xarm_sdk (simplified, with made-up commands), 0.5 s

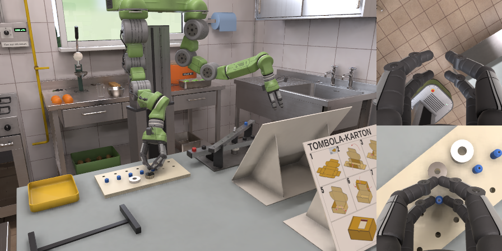R 507 -410 42, 31 -38 -87, -76 -64 1, 0, tips 18 -8 146, 18 5 146, -18 13 147, -18 -14 147. L 499 408 139, 24 24 -94, 71 -70 1, 17, tips 18 16 146, 18 -17 147, -18 -16 147, -18 17 147. Base. Camera 1433 -992 554, -73 61 -31, 64 77 -1
right.set_servo_cartesian([506.7, -410.0, 41.5, 179.4, -29.8, -49.6])
right.set_gripper_position(0)
right.move_thumb(18.2, -7.6, 146.0)
right.move_index(18.4, 5.4, 146.2)
right.move_middle(-18.4, 12.9, 147.0)
right.move_ring(-18.4, -13.9, 147.1)
left.set_servo_cartesian([499.4, 407.8, 138.7, 179.6, -20.0, 45.4])
left.set_gripper_position(117)
left.move_thumb(18.4, 16.3, 146.3)
left.move_index(18.4, -17.0, 146.7)
left.move_middle(-18.4, -16.5, 146.6)
left.move_ring(-18.4, 17.0, 147.0)
base.move(0.0, 0.0, 0.0)

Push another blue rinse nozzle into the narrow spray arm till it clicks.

right.set_servo_cartesian([552.7, -383.9, 114.9, 179.4, -29.9, -48.6])
right.set_gripper_position(3)
right.move_thumb(18.2, -5.8, 145.2)
right.move_index(18.4, 2.0, 145.0)
right.move_middle(-18.4, 6.2, 144.9)
right.move_ring(-18.4, -7.4, 145.1)
left.set_servo_cartesian([499.4, 407.7, 138.9, 179.6, -20.0, 45.4])
left.set_gripper_position(114)
left.move_thumb(18.4, 16.1, 146.3)
left.move_index(18.4, -17.1, 146.7)
left.move_middle(-18.4, -17.0, 146.8)
left.move_ring(-18.4, 16.7, 146.9)
base.move(0.1, 0.1, 0.0)
